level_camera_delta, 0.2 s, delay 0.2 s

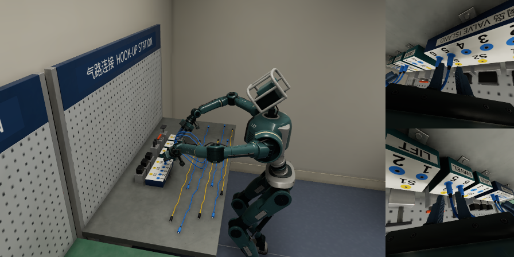R -72 1004 1896, -57 73 -37, 57 3 -82, 24. L -134 1006 1588, -38 73 56, -84 -1 -55, 24. Base. Camera 1101, 1 44 90, 100 -3 0

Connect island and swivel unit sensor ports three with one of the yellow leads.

R515452510525489482500 L514429468471512494500 B500500500
